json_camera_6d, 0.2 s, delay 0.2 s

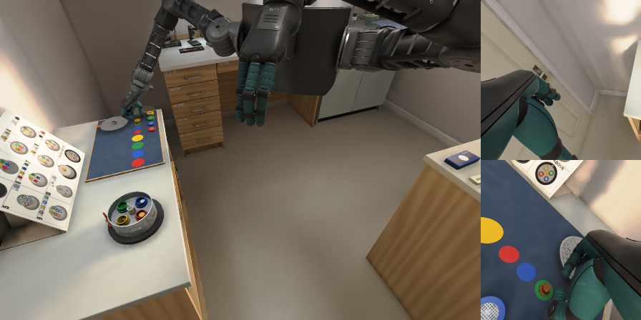R -539 -212 1229, 2 75 66, -84 38 -40, 7, tips 18 31 106, 18 63 108, 7 43 74, -10 40 66. L 31 -105 414, 4 74 67, 42 -62 66, 96, tips 15 12 123, 21 -106 124, 4 -106 125, -13 -107 122. Base. Camera 1537, -4 -74 -67
{"right": {"position": [-0.539, -0.212, 1.229], "rotation": [0.549, 0.546, -0.633, -0.836, 0.376, -0.401], "gripper": 0.007, "thumb": [0.018, 0.031, 0.106], "index": [0.018, 0.063, 0.108], "middle": [0.007, 0.043, 0.074], "ring": [-0.010, 0.040, 0.066]}, "left": {"position": [0.031, -0.105, 0.414], "rotation": [-0.906, -0.255, 0.338, 0.422, -0.617, 0.664], "gripper": 0.096, "thumb": [0.015, 0.012, 0.123], "index": [0.021, -0.106, 0.124], "middle": [0.004, -0.106, 0.125], "ring": [-0.013, -0.107, 0.122]}, "base": [0.000, 0.000, 0.000]}

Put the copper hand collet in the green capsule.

{"right": {"position": [-0.538, -0.208, 1.230], "rotation": [0.548, 0.547, -0.633, -0.836, 0.375, -0.400], "gripper": 0.008, "thumb": [0.018, 0.030, 0.106], "index": [0.018, 0.064, 0.108], "middle": [0.007, 0.043, 0.074], "ring": [-0.010, 0.040, 0.066]}, "left": {"position": [0.031, -0.105, 0.414], "rotation": [-0.906, -0.255, 0.338, 0.422, -0.617, 0.665], "gripper": 0.096, "thumb": [0.015, 0.012, 0.123], "index": [0.021, -0.106, 0.124], "middle": [0.004, -0.106, 0.125], "ring": [-0.013, -0.107, 0.122]}, "base": [0.000, 0.000, 0.000]}
